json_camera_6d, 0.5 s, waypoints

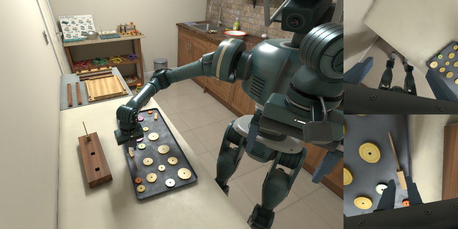R -182 152 870, -6 74 67, -89 27 -38, 23. L 211 87 375, 0 82 57, -80 -35 49, 110. Base. Camera 690, 0 -82 -57
{"right": {"position": [-0.182, 0.152, 0.870], "rotation": [0.458, 0.620, -0.637, -0.887, 0.268, -0.377], "gripper": 0.023}, "left": {"position": [0.211, 0.087, 0.375], "rotation": [-0.601, 0.458, -0.655, -0.799, -0.346, 0.492], "gripper": 0.110}, "base": [0.000, 0.000, 0.000]}

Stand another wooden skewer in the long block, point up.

{"right": {"position": [-0.181, 0.190, 0.896], "rotation": [0.466, 0.618, -0.634, -0.882, 0.273, -0.383], "gripper": 0.023}, "left": {"position": [0.211, 0.087, 0.375], "rotation": [-0.601, 0.458, -0.655, -0.799, -0.346, 0.492], "gripper": 0.110}, "base": [0.000, 0.000, 0.000]}
